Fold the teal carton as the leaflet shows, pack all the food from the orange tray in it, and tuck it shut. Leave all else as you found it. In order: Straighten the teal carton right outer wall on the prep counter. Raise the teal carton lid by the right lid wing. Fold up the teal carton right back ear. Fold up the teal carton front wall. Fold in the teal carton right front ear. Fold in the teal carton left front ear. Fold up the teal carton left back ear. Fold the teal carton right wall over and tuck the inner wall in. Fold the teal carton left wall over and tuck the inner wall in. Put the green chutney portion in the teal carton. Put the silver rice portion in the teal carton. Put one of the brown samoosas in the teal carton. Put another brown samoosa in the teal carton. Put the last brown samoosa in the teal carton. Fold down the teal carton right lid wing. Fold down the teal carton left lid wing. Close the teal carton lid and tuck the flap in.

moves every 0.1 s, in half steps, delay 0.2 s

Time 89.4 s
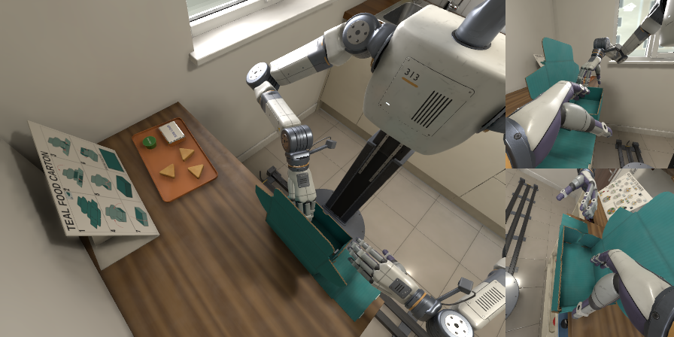C557 R545684338505600500520499402096t515488623i521606624m504606625r487607622l471605602e514648439 L591681299492563577584546471089t531498626i522395624m504393626r486393622l467399604e684659290

hold
R504498496502496500500 L500500500497498494500t498492501i500513502m500508500r500508500l500507503
R518496484506480501500 L496498496490488481500t499489502i500517502m500512500r500512500l500510505
R531494470513466505500 L491494493482478470500t500486501i500515501m500511500r500511500l500511505
R540492463515458506500 L489492489476470465500i500504500m500511500r500511500l500505502
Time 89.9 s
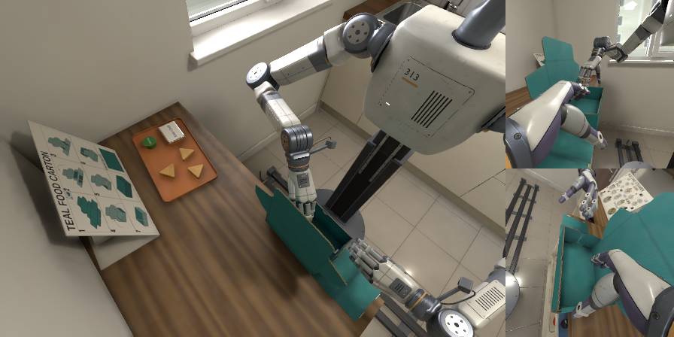C557 R546683337505600501522500402096t515488623i521606624m504606625r487607622l471605602e514648439 L591681299493564576586543472093t515508624i521402625m504399626r487398622l472402606e684658290

R540498463517458506500 L489492489475470463500i500502500m500505500r500504500l500503501
R542512467517460504500 L489492489475470463500m500505500r500504500
R539532471516468502500 L487494491475472463500t500498498r500503500
R534550478514478498500 L485494492475470461500t500501500i500503500m500503500
R528562485512488499500 L487494493477470460500t500502500i500500499m500501500r500501500
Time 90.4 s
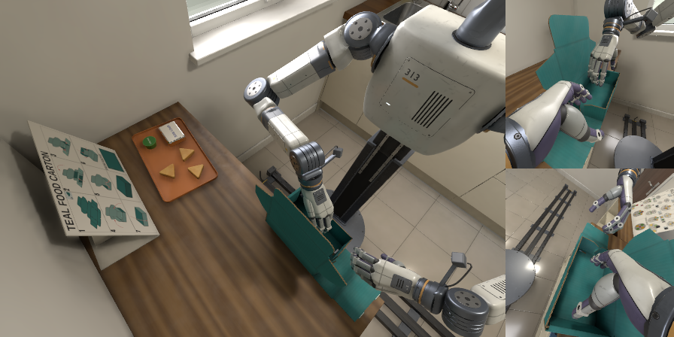C557 R554683330499599513550512414096t515488623i521606624m504606625r487607622l471605602e512648419 L589680296498578563598514486070t515496625i521412626m504411626r487409622l472411609e690649284

R527568489512494497500 L487494491475470463500t500497500i499500500m500501500
R525562493510496497500 L487494491478474466500t500489500i500502500m500502500
R522538501 L491496495488484479500t500501500i500499500m500499500
R521516512 L498498498495494493500t500502500i500499500m500499500
R520506518
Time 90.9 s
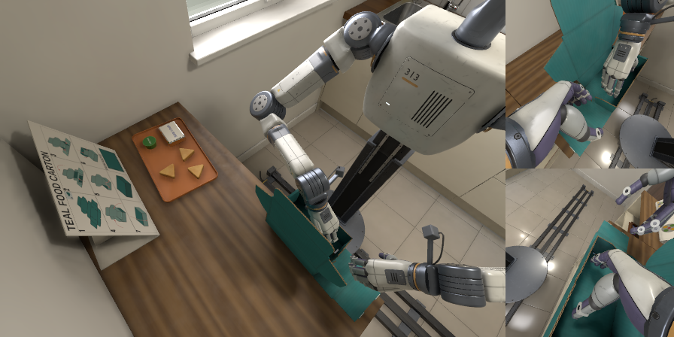C557 R562699327499597525561520423096t515488623i521606624m504606625r487607622l471605602e517653408 L586679293512588545597480513061t515490625i521414625m504414626r488412622l472410609e686644277

R512506517498504500500 L500502500498494500500
R481508512490520499500 L496512498492472497500
R452508506482534498500 L492520497485452496500
R434510506478542499500 L490524499483442494500
R434510506476542499500 L488522499481440494500
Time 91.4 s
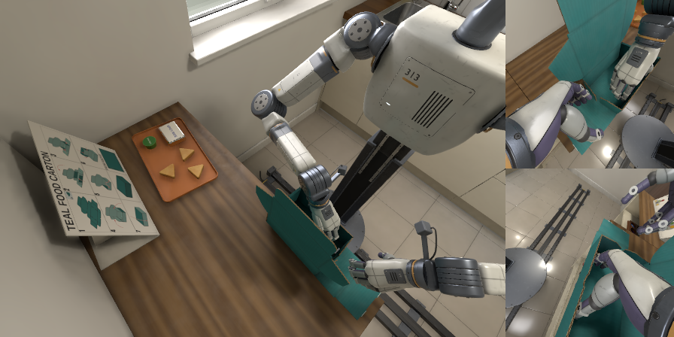C557 R563701330501598521554517418096t515488623i521606624m504606625r487607622l471605602e519655413 L585680292509590543594478526066t515494625i521412625m504413626r488412622l472410609e685644276

R436512505476544499500 L490524497481438494500
R444510503480538498500 L490520497483446496500
R466506502488522499500 L494514497490466497500
R488502499494508501500
R500500498
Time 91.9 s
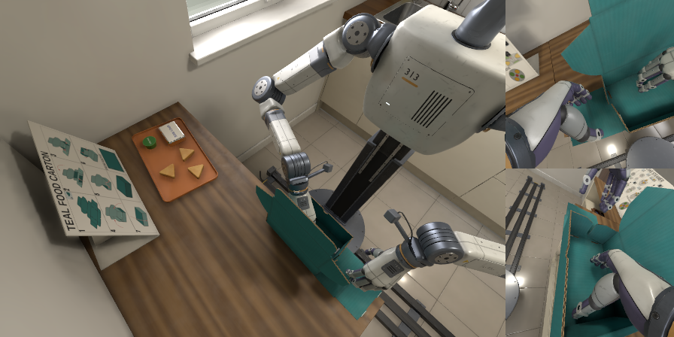C557 R549703330506600502525501403096t515488623i521606624m504606625r487607622l471605602e519656432 L582685291495595531572481567066t515494625i521412625m504413626r488412622l472410609e684652282

hold
hold
R498506498 L496510500501492512500
R495516495500502500500 L492526497501478526500
R495522493 L489538493502470538500
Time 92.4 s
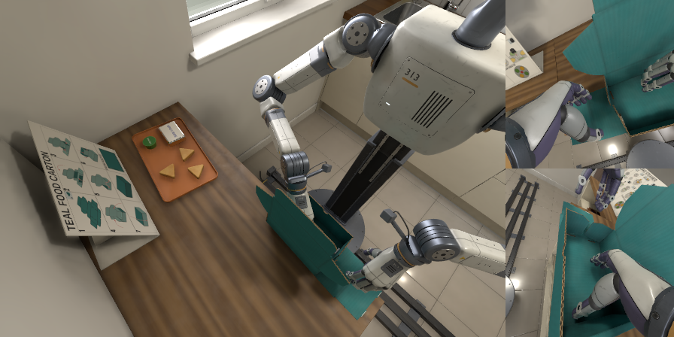C557 R547703330505600499522498402096t515488623i521606624m504606625r488607622l471605602e520656434 L582686291494595529568483571066t515494625i521412625m504413626r488412622l472410609e682653284

R499522494502502500500 L487540493503468542500
R500518496 L481538506502472536500
R500516498 L473536523501480524500
R498516500 L469526544498484514500
L475516557495486507500
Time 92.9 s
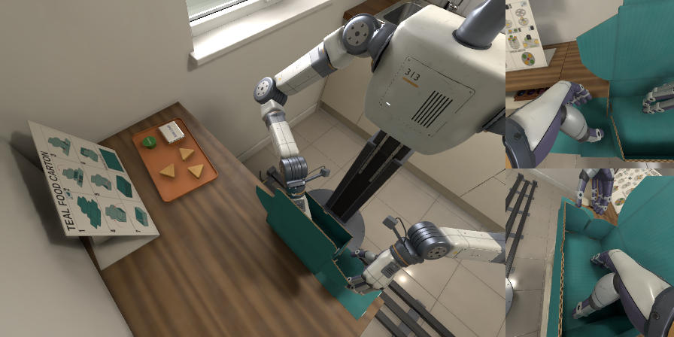C557 R547707328506600499520498402096t515488623i521606624m504605625r488607622l471605602e521658432 L577694291460588526552498585066t515494625i521412625m504413626r488412622l472410609e692659297

L477506561493488505500
Rm499502501 L472504554489492505500
Rm499503501 L462506541487496506500
R498514502 L458510533483498506500
Rt500501500m499504501 L452512522472498505500t501501499
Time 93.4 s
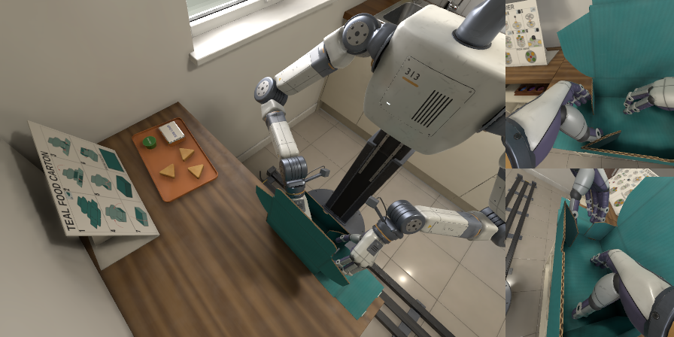C557 R547707328505600498520497402096t515487623i521606624m504605625r487607622l471605602e521658433 L570697304452586516544507590065t515493625i521412625m504413626r488412622l472410609e687671315

L451516514462498504500i501501500
L450516506458496505500t500501499e459520543
Rt499501500m499504500 L453516497462496504500t500502500
L479508494486498502500
Rm499504500 L516496498514502498500
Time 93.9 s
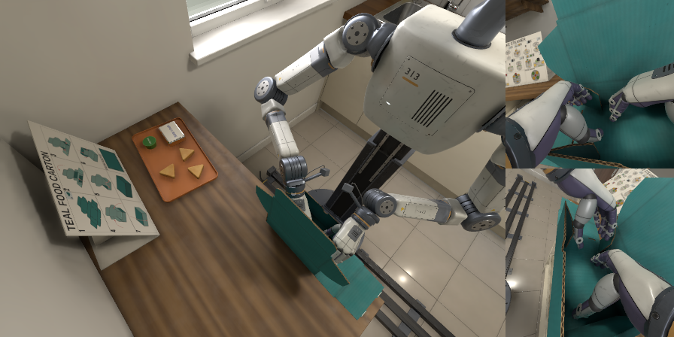C557 R547707328505600498520496402096t515488623i521606624m504605625r488607622l471605602e521658433 L559700307448585492541533585066t515494624i521413625m504413626r488412622l472410609e678677328

Rt500501500 L534460498524504497500
L525420493516504496500
Rt500502500m499505500 L518408482513508486500t499499500e485494443
Rt500503500 L523424471517518472500i499499500e473486409
L532448462522528461500t500499500
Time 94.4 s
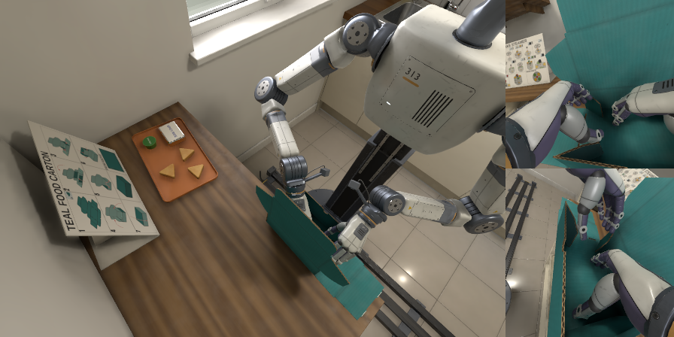C557 R547707328505600498520497402096t515488622i521606624m504606625r488607622l471605602e521658433 L562690307449586498543527586067t515495624i522413625m504413626r488412622l472410609e678676326

Rt500504501 L536462460525534455500
Rm499502501 L538472461525536455500
L538476463523538459500
L540484467523546471500
L541494473521552488500
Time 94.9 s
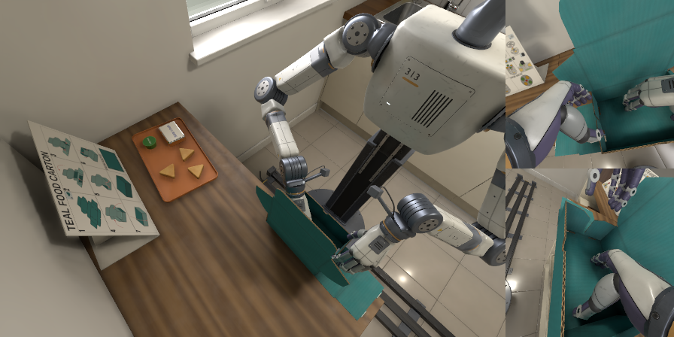C557 R547707328505600498520497402096t515489622i521606624m504607625r488607622l471605602e521658433 L572679300483596523566494575066t515494624i521413625m504413626r488412622l472410609e671671302

Rm500502500 L542502479520556500500
L542506483521558506500
Rt501504501m500501500 L539506485521556510500
L535506488522556514500
R498514500504500500500t501503501 L526506495521550524500
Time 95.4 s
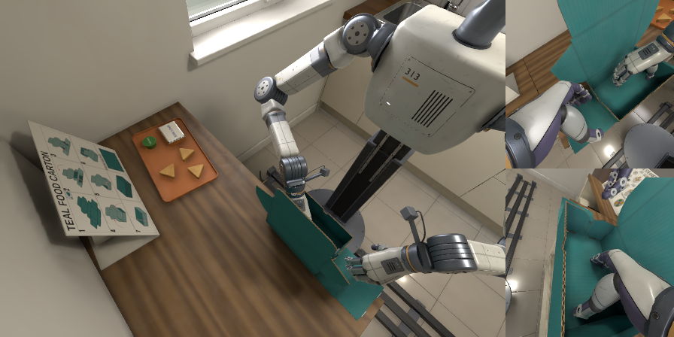C557 R547707329505600498520497402096t515490623i521606624m504608625r487607622l471605602e521658433 L583678295505591541591479536066t515494624i521413625m504413626r488412622l472410609e678660289

L518508502524542533500
R500514500 L513508507527536539500e522516534
Rt500503501m499500501 L511508507527534543500
L509508509527534543500
L509510509527532543500
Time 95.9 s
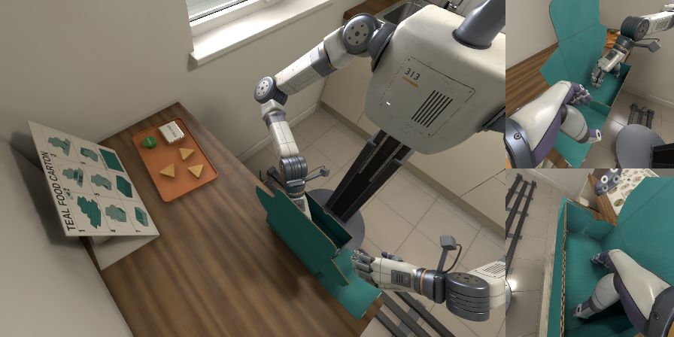C557 R547707328505600498520497402096t515489623i521606624m504607625r487607622l471605602e521658433 L588679296502583556600500496066t515494624i521413625m504413626r488412622l472410609e687657290

L511512509527532545500
L517518506523530546500
L534536498507512541500
L557560487486486534500
L574580481473466527500
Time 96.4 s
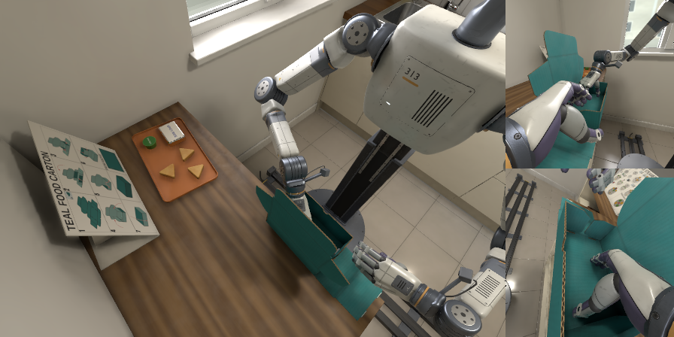C557 R547707328505600498520497402096t515489623i521606624m504607625r487607622l471605602e521658433 L592682299490567573588540475066t515494624i521413625m504413626r488412622l472410609e684664298

L582586478467458524500
L578586477464456520500
Rm501500500 L576586477464454520500
L576586477464454520500
L578588479464454520500
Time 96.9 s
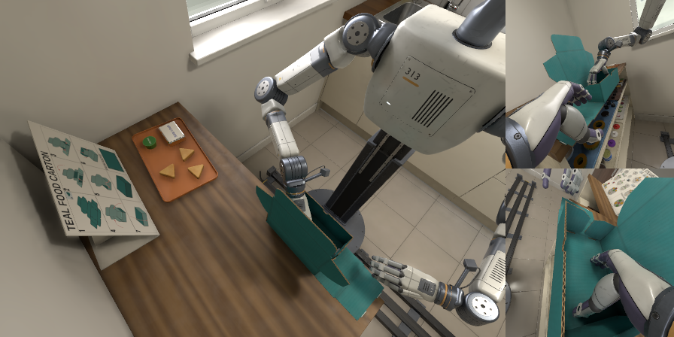C557 R547707328505600498520497402096t515490623i521606624m504607625r488607622l471605602e521658433 L608701293456576547583555489066t515494624i521413625m504413626r488412622l472410609e700665320

L576588479464456520500
Rm500499501 L574588479466456520500
L553564486476468515500
L523532493487484506500
hold
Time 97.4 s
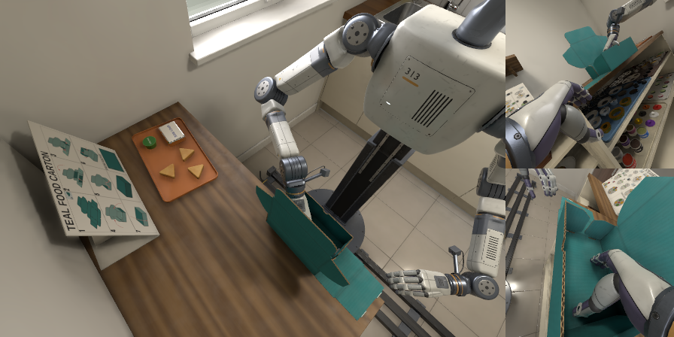C557 R547707328505600498520497402096t515490623i521606624m504607625r487607622l471605602e521658433 L627722286432573503573568502066t515494624i521413625m504413626r488412622l472410609e700668348

hold
hold
Rm500498501
hold
L496502496
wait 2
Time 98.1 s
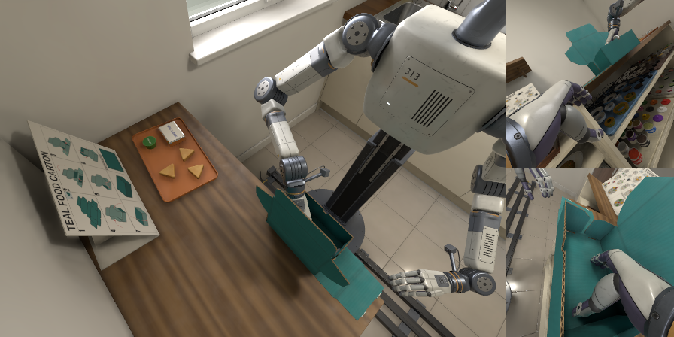C557 R547707328505600498520497402096t515490623i521606624m504607625r487607622l471605602e521658433 L628723286431572498572569501066t515494624i521413625m504413626r488412622l472410609e697668352

hold
hold
hold
hold
hold
hold
hold
Rm500497502
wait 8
Rm499498500
hold
hold
hold
hold
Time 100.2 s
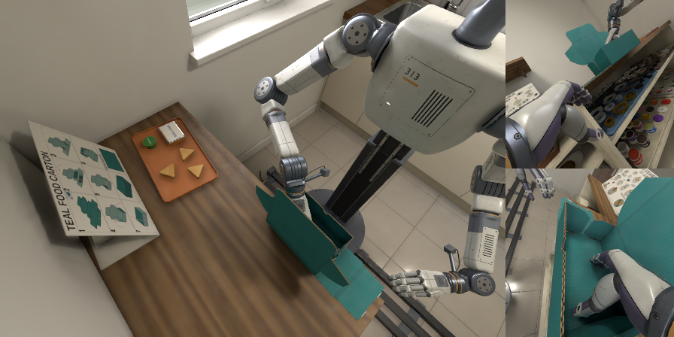C557 R547707328505600498520497402096t515490623i521606624m504607625r487607622l471605602e521658433 L628724286431572498572569501066t515494624i521413625m504413626r488412622l472410609e697669351

Rm500497501
hold
hold
Rm500497502
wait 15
Rm501497500
hold
hold
Rm500497501
hold
Rm500497502
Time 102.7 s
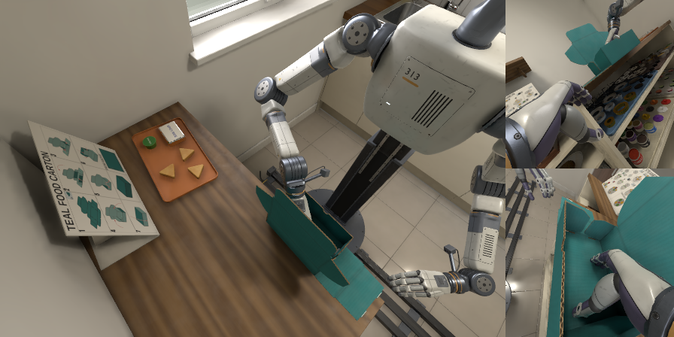C557 R547708328505600498520497402096t515489623i521606624m504607625r487607622l471605602e521658433 L628724286431572498572569501066t515494624i521413625m504413626r488412622l472410609e697669351

L492506499t500502500i500498500m500498500r500498500l500498499
L474522501e491508491
L454534501500498502500e488510481
L447530494l500501501e485512478
L446516488l501502501
L446506482l500501500
L454494483l500499500
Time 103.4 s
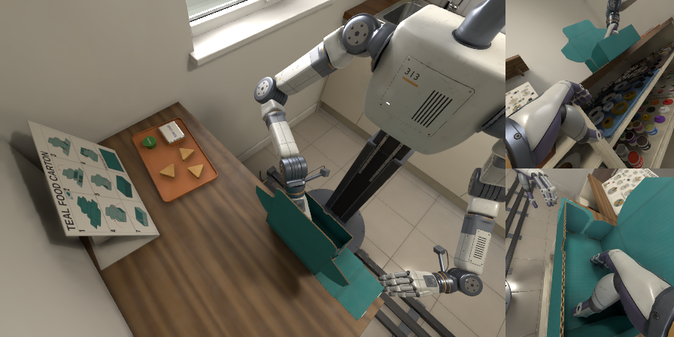C557 R547707328505600498520497402096t515489623i521606624m504606625r487607622l471605602e521658433 L621728286430572498572570502070t515496624i521411626m504411626r487410622l472409608e695670348

L474468485500504500500
L491440489500508500500l500499500
L501426488500514498500
L498424486500518496500l498497499
Rm500497501 L494426485499526494500
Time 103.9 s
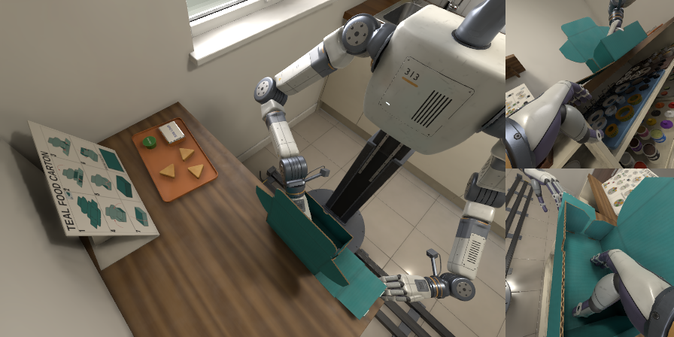C557 R547707328505600498520497402096t515490623i521606624m504606625r487607622l471605602e521658433 L612723283430572500572570500070t515496624i521411625m504411626r487410622l474411609e693672345

L490426487501530494500m500499499e534476430
L485428492499534494500l500499500
L480428498499534494500
L472432505497532494500
L467434510499532492500m501498500
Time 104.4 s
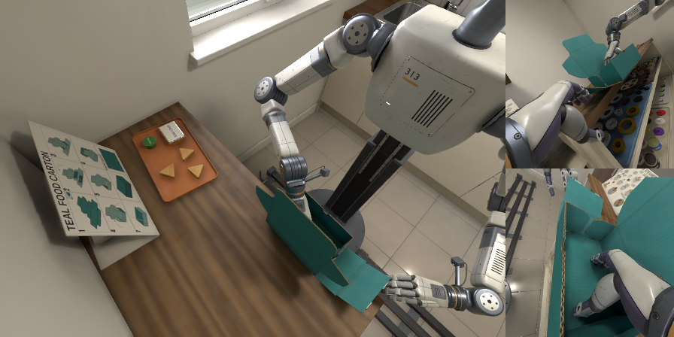C557 R547707328505600498520497402096t515490623i521606624m504606625r488607622l471605602e521658433 L611707281434574512573567487070t515496624i521411625m504412625r487410622l473410609e702666332

L463438514497532494500
L460442519497530494500
L455450527498528496500m500498501
L450458534500526496500
L448462538500524496500
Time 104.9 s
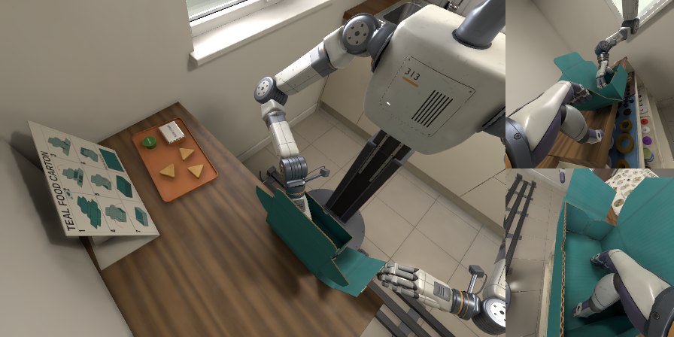C557 R547707328505600498520497402096t515490623i521606624m504606625r487607622l471605602e521658433 L604689284445579528569562463070t515496624i521411625m505411625r487410622l473409608e701663316

L446466541498524496500m499499500
L447474543495522495500
L445484545493520495500
L443490549493520493500m500501500
L443498549491520491500i501499500
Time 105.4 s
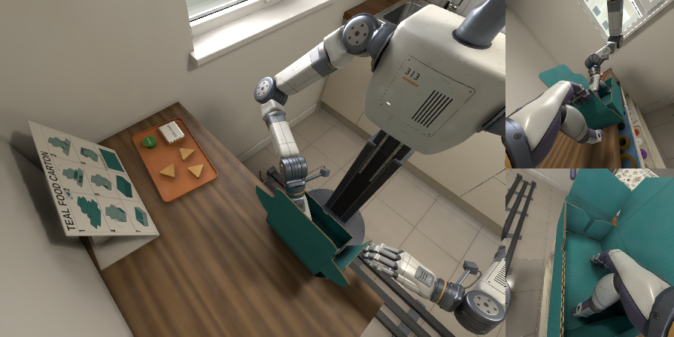C557 R547707328505600498520497402096t515490623i521606624m504606625r488607622l471605602e521658433 L592680294455581537562558448070t515496624i521411626m504410626r487410622l473409608e693663305

L445512547484520484500
L449530542475516477500i501498500
L458548537468510469500
L469550526466504472500i500498500
L483534512478500482500
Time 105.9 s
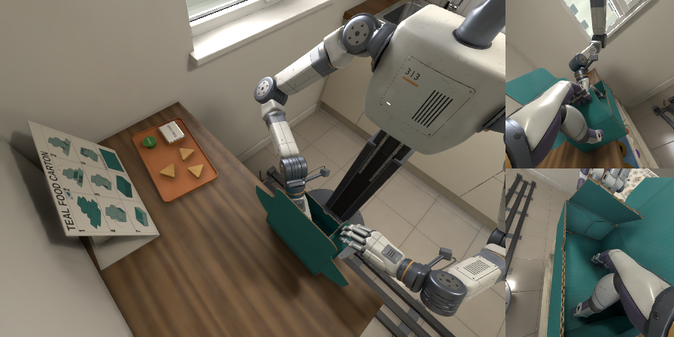C557 R547707328505600498520497402096t515490623i521606624m504606625r487607622l471605602e521658433 L580682306471590533558544432070t515496624i521412626m504410626r487410622l473409608e680664296

L494514503491500493500i499500500m500501500
L500504498
Li500501500
hold
hold
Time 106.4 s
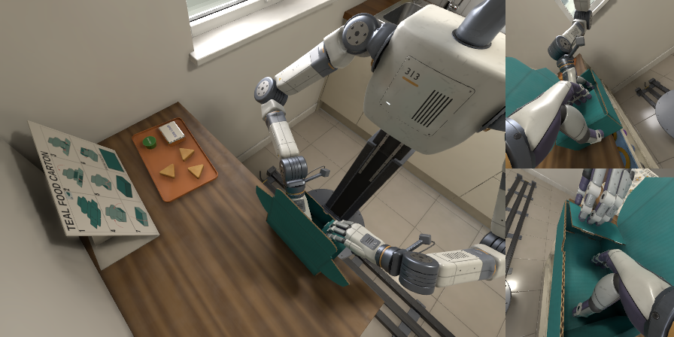C557 R547707328505600498520497402096t515490623i521606624m504606625r487607622l471605602e521658433 L576689309484597519562524425071t515496624i521410626m504410625r487410622l473409608e674664293

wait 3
L498512500t500493500i500505500m500506500r500505500l500506501
L498520500t500487500i500511500m500512500r500511500l500512501
L496526502i500511500m500512500r500511500
L496526502t500498500i500501500m500501500r500505500l500502500
L496522500496500496500t500494500i500501500m500500499r500503500l500501500
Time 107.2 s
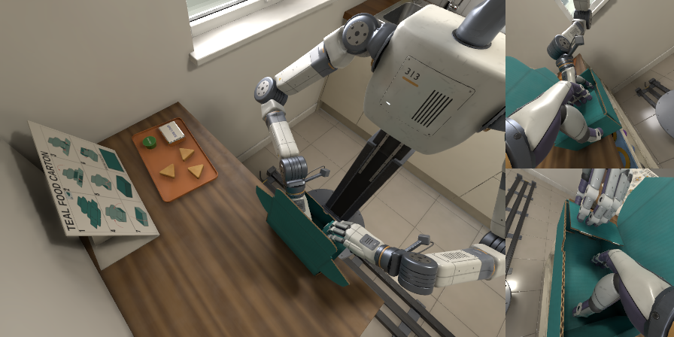C557 R547707328505600498520497402096t515490623i521606624m504606625r488607622l471605602e521658433 L576690310484597519562525425059t515490624i521416626m504415625r488415622l473416610e674665294

L498516498491498493500t501487498i500505499m500503499
L500512498489498491500t501487498i500507499r500503500l500503500
L500512498491500491500t500495499i500505499r500503500l500503500
L498514498491500491500t500497500i500504500m500504500r500504500l500504500
L498514498491500491500
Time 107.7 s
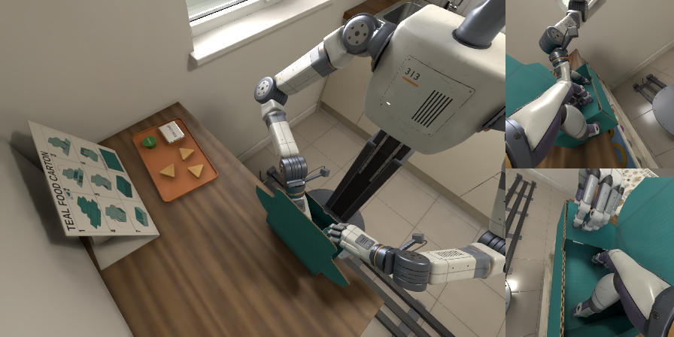C557 R547707328505600498520497402096t515490623i521606624m504606625r487607622l471605602e521658433 L576695310487598514563519425043t515479623i521422625m504420625r488423622l473421610e673665294

Lr500502500
Lt501496500i500503500m500502500r500502500l500502500
L498504498498500498500i500503500m500502500r500503500l500502500
hold
Lt500498500l499502500
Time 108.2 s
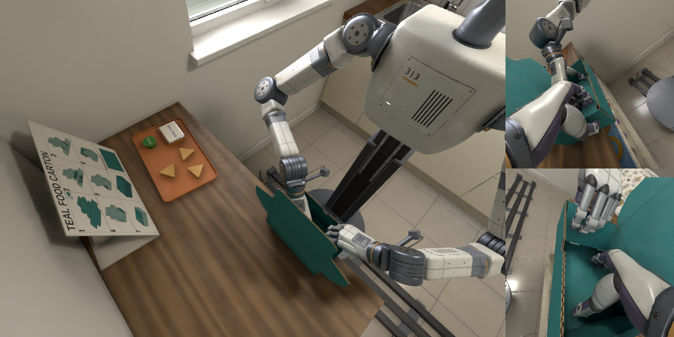C557 R547707328505600498520497402096t515490623i521606624m504606625r488607622l471605602e521658433 L576696309492599509564511424039t515478624i521425625m504423625r488427622l473425610e672665293

Lt500499500i500501500
L500504498t500498500i500502500
L500506498495500495500t500495499i500503499m500501500r500502499
L500508498489500489500t500494499i499504499m500502500
Rm500497502 L500510498482500484500m500502500l500501500
L500510496480500484500i500503500m500502500r500501500
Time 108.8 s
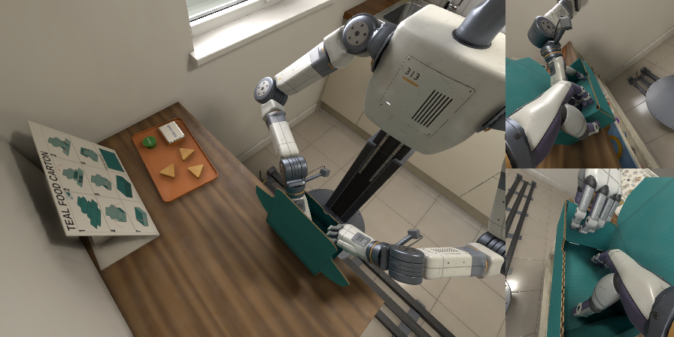C557 R547707328505600498520497402096t515490623i521606624m504606625r487607622l471605602e521658433 L576697309494600507564509424037t515477624i521426625m504425625r487428622l472428610e671665293

L501512494485504492500
L503512492492508501500i500503500m500502500l500501500
Rt500502500 L505514487497510508500t500497500
L506516485499510510500t500497500r500501500l500502500
Rm500497500 L505512487504510514500i500503500m500501500
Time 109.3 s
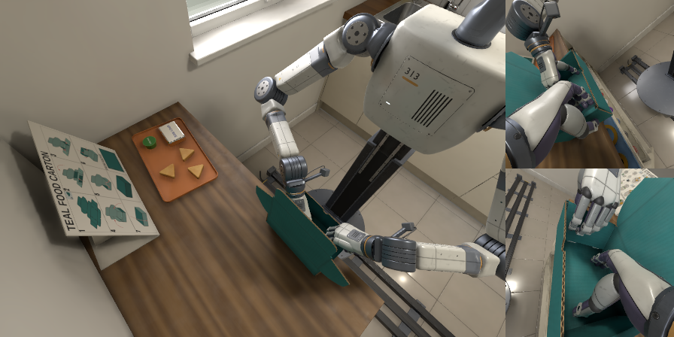C557 R547707328505600497520496402096t515490623i521606624m504607626r487607622l471605602e521658433 L577698308502600494562494422030t515473623i521429625m504427625r488430622l472429610e668664291

L503506490508508515500t500498500m500502500l500502500
L501502490512508517500t500498500i500504500r500501500
Rt500503501 L499500490512508517500t500497500i500505500m500502500l500502500
L499500490514508518500t500496499i500506499m500502500r500501500
L499500490512506515500t500495499i500507499m500503500r500501500l500502500
